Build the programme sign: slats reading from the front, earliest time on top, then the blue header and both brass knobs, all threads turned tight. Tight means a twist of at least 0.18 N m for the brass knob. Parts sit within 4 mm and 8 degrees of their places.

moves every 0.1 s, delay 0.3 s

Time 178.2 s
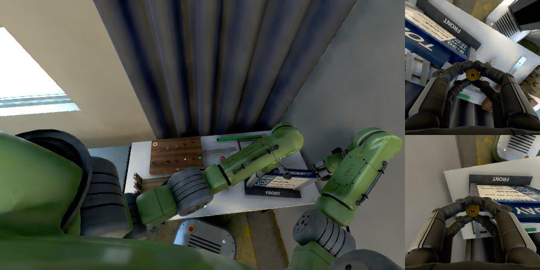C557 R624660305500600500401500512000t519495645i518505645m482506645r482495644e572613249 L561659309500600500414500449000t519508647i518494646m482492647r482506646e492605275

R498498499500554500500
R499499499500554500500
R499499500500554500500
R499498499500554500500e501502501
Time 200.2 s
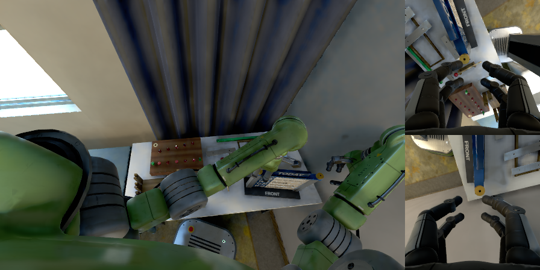C557 R627646298500600501512499599034t519475646i518525647m482524647r482475647e575613249 L556646305500600500457500410034t519525646i518475646m482475647r482524646e489602272

hold
R499499499
hold
R498498498
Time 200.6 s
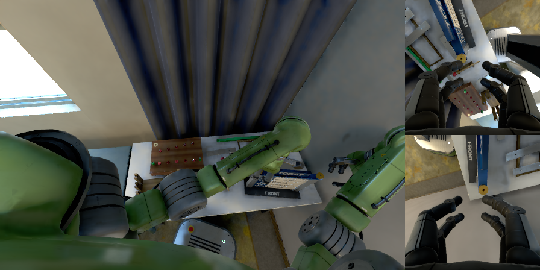C557 R627645297500600500512500599034t519475646i518525647m482524647r482475647e575610248 L556645304500600500457500410034t519525646i518475646m482475647r482524646e489600271

L497499498
L498499498
hold
hold
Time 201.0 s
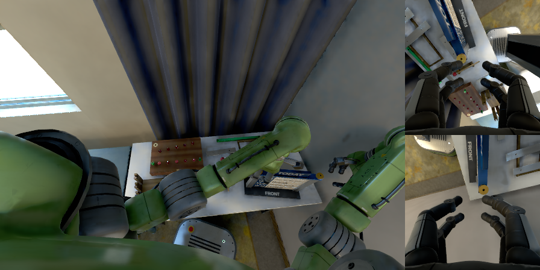C557 R627644297500600500512500599034t519475646i518525647m482524647r482475647e574610248 L556644303500600500457500410034t519525646i518475646m482475647r482524646e489600271

hold
hold
hold
hold
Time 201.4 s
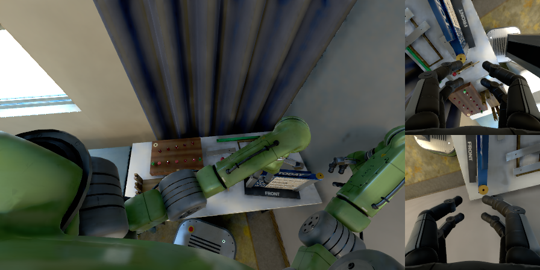C557 R627645297500600500512500599034t519475646i518525647m482524647r482475647e574610248 L556644303500600500457500410034t519525646i518475646m482475647r482524646e488600271

hold
hold
hold
hold
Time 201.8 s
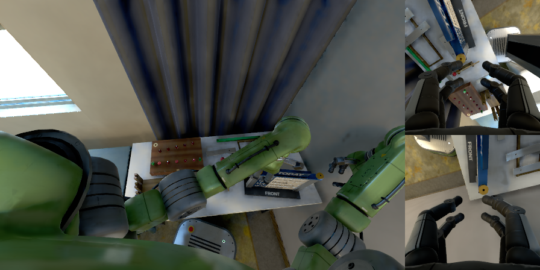C557 R627645297500600500512500599034t519475646i518525647m482524647r482475647e574610248 L556644303500600500457500410034t519525646i518475646m482475647r482524646e488600271

hold
hold
